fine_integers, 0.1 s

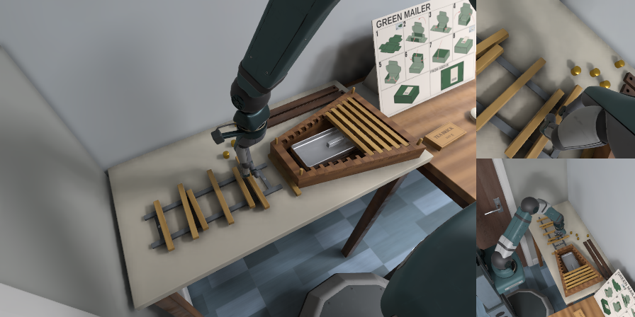R 477 180 49, -57 9 -81, 81 -11 -58, 0, tips 34 61 108, 20 42 64, 5 43 114. Base. Camera 142 357 594, 58 -25 -78, -49 -87 -9
47717,17972,4850,-19695,-17202,5338,0,3357,6089,10805,2039,4213,6380,505,4281,11385,0,0,0

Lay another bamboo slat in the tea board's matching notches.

47633,17295,3526,-19855,-17116,5081,0,3410,6131,10813,2033,4151,6365,510,4332,11435,2,0,1
